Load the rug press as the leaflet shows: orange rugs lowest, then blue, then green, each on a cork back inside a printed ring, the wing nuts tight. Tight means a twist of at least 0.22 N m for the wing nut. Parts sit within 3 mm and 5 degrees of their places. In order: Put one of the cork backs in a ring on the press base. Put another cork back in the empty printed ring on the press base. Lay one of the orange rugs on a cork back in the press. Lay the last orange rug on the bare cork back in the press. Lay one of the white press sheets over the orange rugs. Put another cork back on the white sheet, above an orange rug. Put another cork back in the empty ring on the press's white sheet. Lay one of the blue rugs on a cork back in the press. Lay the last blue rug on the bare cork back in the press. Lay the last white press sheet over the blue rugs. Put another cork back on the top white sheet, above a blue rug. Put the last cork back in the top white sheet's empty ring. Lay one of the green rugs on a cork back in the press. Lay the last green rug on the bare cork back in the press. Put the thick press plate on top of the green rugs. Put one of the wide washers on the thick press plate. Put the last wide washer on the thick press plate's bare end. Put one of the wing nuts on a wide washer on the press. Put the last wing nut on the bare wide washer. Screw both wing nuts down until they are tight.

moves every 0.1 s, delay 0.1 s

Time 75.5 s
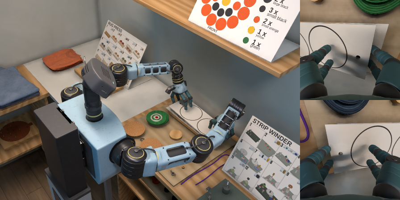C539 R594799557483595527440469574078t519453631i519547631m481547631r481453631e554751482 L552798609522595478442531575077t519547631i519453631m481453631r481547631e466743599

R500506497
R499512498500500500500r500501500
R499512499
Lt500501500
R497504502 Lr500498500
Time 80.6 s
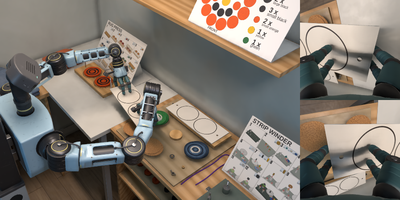C539 R495780563488596526454472584078t519452631i519546631m481546631r481451631e479747477 L464781622518594471456534583078t519549631i519455631m481455631r481548631e378736615

B466533500
B472527500
B480520500
B487514500
B494507500
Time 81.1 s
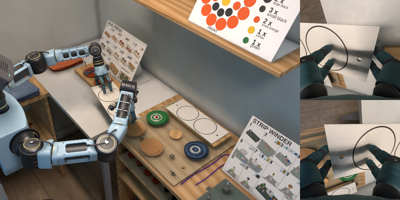C539 R474780566489596526453472584078t519452631i519546631m481546631r481452631e461747480 L442781624519594471456534583078t519549631i519455631m481455631r481548631e359736616

B502504503
B511508508
B521515514
B530523520
B538529526
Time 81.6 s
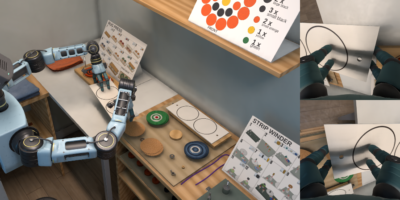C539 R473780576487596526451471582078t519452631i519546631m481546631r481452631e463747494 L440781633519594473453533582078t519549631i519455631m481455631r481548631e357736627

B543534530
B547537533
B550539535
B550540536
B549539535
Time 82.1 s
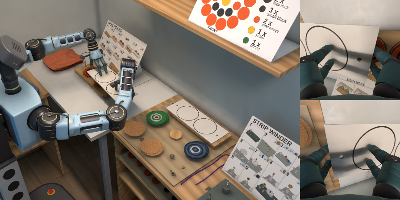C539 R470780621485596524442471576078t519452631i519546631m481546631r481452631e470747539 L430782675522594475444534576078t519549631i519455631m481455631r481548631e348736659

B545536532
B540531528
B533526523
B526519518
B516512511
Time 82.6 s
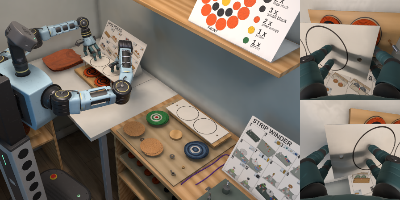C539 R462780661482596522434472570078t519452631i519546631m481546631r481452631e471747576 L417782710525594477436534569078t519549631i519455631m481455631r481548631e337736683

B507505505
hold
hold
hold
hold
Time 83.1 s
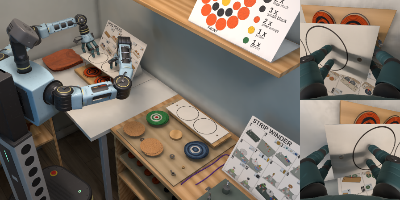C539 R461780665482596522433471569078t519452631i519546631m481546631r481452631e471747579 L415781714525594477436534569078t519549631i519455631m481455631r481548631e337736685

hold
hold
hold
R488499497500502500500 L491499500500502500500
R477500497500504500500 L483500502500504500500
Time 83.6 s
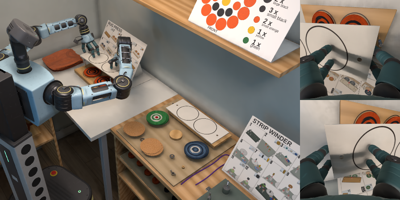C539 R461780666482596522433471569078t519452631i519546631m481546631r481452631e471747579 L415782714525594477436534569078t519549631i519455631m481455631r481548631e336736685

R466501497501506500500 L474501504501506500500
R462503496501506500500 L471502504501506500500
R466509496501505500500 L475508503501505500500
R476514497 L482514502500503500500
R487513498 L491513501
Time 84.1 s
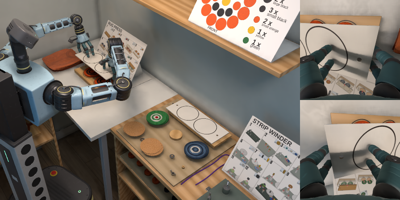C539 R449781665484596524438471573078t519452631i519546631m481546631r481452631e471749579 L406783716524594477440533573078t519548631i519455631m481455631r481548631e328737688

L496507500
hold
R499499499
hold
hold
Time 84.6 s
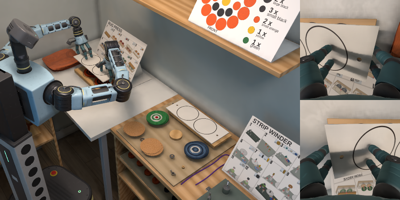C539 R445785665484596525439471574077t519453631i519546631m481546631r481452631e471750578 L404786717523594476441533574077t519548631i519455631m481455631r481548631e326738688

R500501500 L500501499
R500503500499500500500 L500503499
R500506500 L500506499
R499508500 L500508499
R499510499 L500510499
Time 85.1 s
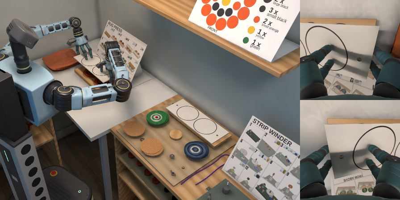C539 R446787665484596524439471574077t519453631i519546631m481546631r481452631e471751579 L404788717523594476441533574077t519548631i519455631m481455631r481548631e327739688

R499510499 L499509498
L499506498
hold
hold
hold
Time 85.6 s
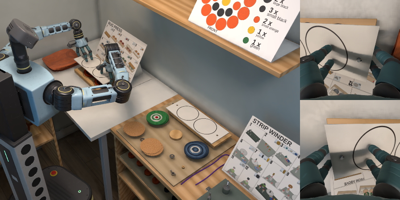C539 R446790665484596524439471574077t519453631i519546631m481546631r481452631e471752579 L404791717523594476441533574077t519548631i519455631m481455631r481548631e326740688

R500507499 L500507498
R500516499 L500515498
R499523499 L500523498
R499525499 L499524499
R499523499 L499523499
R499520499 L499520499
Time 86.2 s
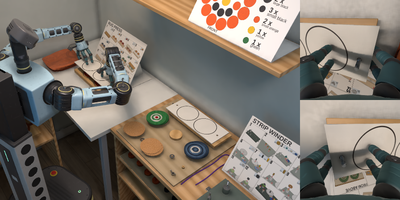C539 R446797665484596524439471574077t519453631i519546631m481546631r481452631e471756578 L404799717523594476441534574077t519548631i519455631m481455631r481548631e327744688

R499516499 L500516498
R500512498r500502500 L499513499r500498500
R501509497t500501500r500501500 L498509500r500499500
R503506495t500499500i500501500m500501500r500499500e502499496 L496508502t500502500i500499500m500499500r500501500
R506504493t500498500i500502500m500502500r500498500 L494508506i500498500m500498500r500502500
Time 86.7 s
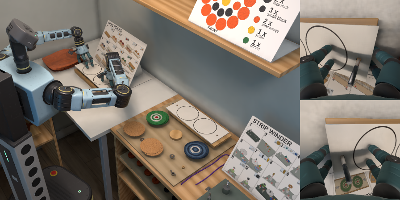C539 R446804664484596524439471574077t519453631i519546631m481546631r481452631e471758576 L404804717523594477441533574075t518546631i519455631m481455631r481547631e327746688

R507501491m500503500r500499500 L492507508
R506500493i500502500 L493505507i500499500m500499500
Ri500502500 Lt500499500i500497500m500497500r500501500
Lt500499500
Rm500501500
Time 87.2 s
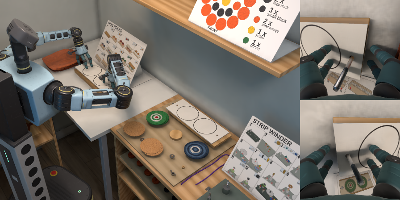C539 R448805662484596524439471574081t519451631i519548631m481548631r481451631e472758574 L402806720523594476441533574080t519549631i519453631m481453631r481549631e327747688

Li500499500
hold
hold
L500498499
R500499499
hold
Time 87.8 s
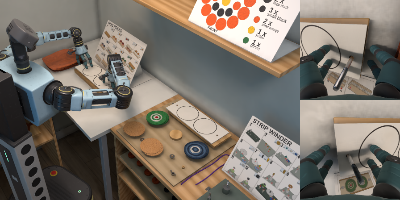C539 R448804662484596524439471574082t519451631i519549631m481549631r481451631e472758574 L402806720523594476441533574081t519549631i519451631m481451631r481549631e327747688

hold
hold
R500487499 L499487499
R500473499 L499472498
R502454495 L497450494
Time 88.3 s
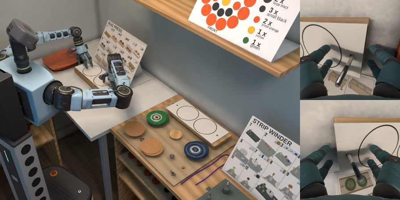C539 R449801662484596524439472574082t519451631i519549631m481549631r481451631e472756574 L402802720523594476441533574081t519549631i519451631m481451631r481549631e326745688

R504443488500502500500t500494500i500507500m500507500r500494500 L493438487500499500500i500501500m500501500r500498500
R511449472497511501500t500485501i500517500m500517500r500483500 L482443470500496500500t500499500i500502500m500502500r500497500
R518463457493522502500t500487501 L470457451500493500500t500500499i500501500m500501500r500499500
R526480442490531503500t500489499r500488499e512488454 L460474436500492501500t500499500i500502500m500502500r500498500
R530491433489535504500t500495499 L456485429500491501500t500499500i500501500m500501500r500500501
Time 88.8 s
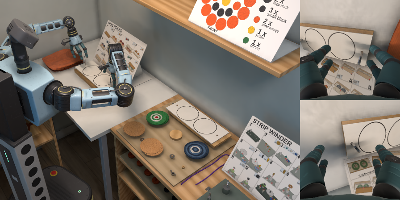C539 R454783649487597522456475586112t519437632i519565631m481565631r481436632e476749565 L393782706525595479436532570080t519548631i519452631m481452631r481547631e308737689

R532497427489536504500 L456491427499491501500
R533500426490536503500 L456493427499491501500
R533500426490536502500 L457494428498491501500e450498482
R533499426490537502500 L458495432499492501500
R533499426490537501500 L465496443499493501500
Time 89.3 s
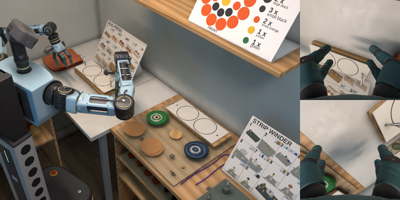C539 R469782618493599514509486599112t519434631i519566631m481566631r481434631e476746536 L375778676528595485427531561078t519547631i519453631m481453631r481547632e284736682

R533500426490537501500 L474497457498495501500
R533500426491537500500 L485498474498497501500r500500499
R532501427491537499500
R531502429492538498500
R528507434492537498500
